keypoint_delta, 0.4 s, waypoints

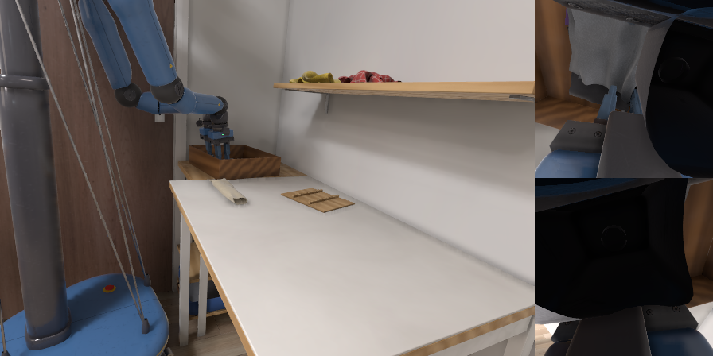R -167 271 1309, 12 99 9, 82 -15 56, 28. L -225 272 1408, 13 99 9, -81 16 -57, 28. Base. Camera 336, 2 25 97, 100 -8 0

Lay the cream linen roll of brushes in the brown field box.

R487491492503499502503498502 L488491491503500503503499503 B500500500
